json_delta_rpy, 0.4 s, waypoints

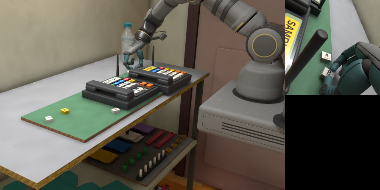R 533 -43 724, -12 7 -99, 47 88 0, 5, tips 15 26 90, 15 50 91, 6 36 59. Base. Camera -121 992 1094, 47 -80 -36, -85 -52 4

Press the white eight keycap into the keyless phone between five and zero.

{"arm": {"position": {"x": 2.6, "y": -3.1, "z": 49.4}, "grip": 0.00, "thumb": {"thumb_x": -0.6, "thumb_y": 5.6, "thumb_z": -1.8}, "index": {"index_x": 0.8, "index_y": -7.2, "index_z": -2.4}, "middle": {"middle_x": 0.0, "middle_y": 0.0, "middle_z": -3.5}}, "base": {"forward": 0.1, "left": -0.1, "turn_left": 0.0}}
